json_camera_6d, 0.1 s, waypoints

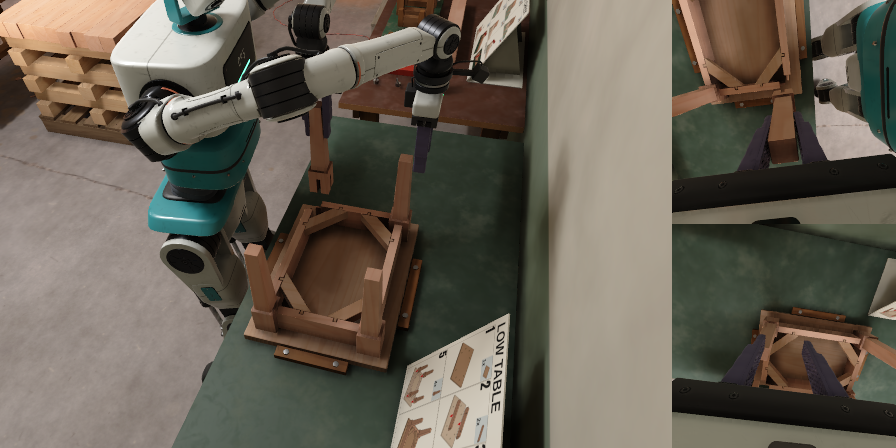R 179 -141 1044, 2 68 73, -26 71 -66, 59. L -41 -217 1163, 3 68 74, -97 -16 19, 32. Base. Camera 1765, -3 -68 -73
{"right": {"position": [0.179, -0.141, 1.044], "rotation": [0.966, 0.172, -0.192, -0.257, 0.709, -0.657], "gripper": 0.059}, "left": {"position": [-0.041, -0.217, 1.163], "rotation": [-0.248, 0.718, -0.650, -0.968, -0.162, 0.191], "gripper": 0.032}, "base": [0.000, 0.000, 0.000]}

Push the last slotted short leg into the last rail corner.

{"right": {"position": [0.179, -0.141, 1.044], "rotation": [0.963, 0.175, -0.203, -0.266, 0.711, -0.651], "gripper": 0.059}, "left": {"position": [-0.057, -0.204, 1.153], "rotation": [-0.240, 0.714, -0.657, -0.970, -0.155, 0.186], "gripper": 0.001}, "base": [0.000, 0.000, 0.000]}
